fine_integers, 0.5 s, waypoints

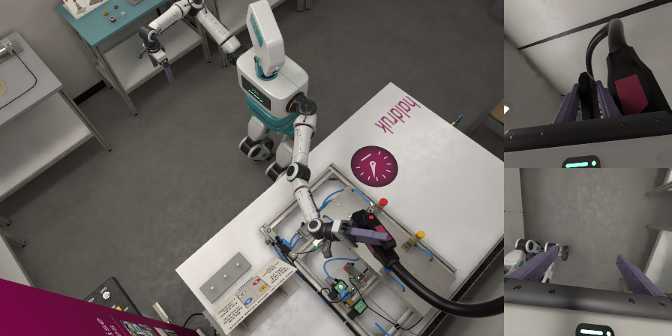R 380 -438 264, 0 0 -100, 0 -100 0, 128. L 348 867 522, -37 75 54, -25 48 -84, 36. Base. Camera 836 865 1740, -26 -36 -90, -74 67 -6
37991,-43836,26388,31375,8,-10,12800,34838,86665,52191,-9809,-2237,4278,3595,0,0,0

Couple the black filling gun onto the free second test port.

37888,-44150,26273,31414,7,10,12800,34469,86003,52345,-8349,-1775,4715,0,-8,13,4
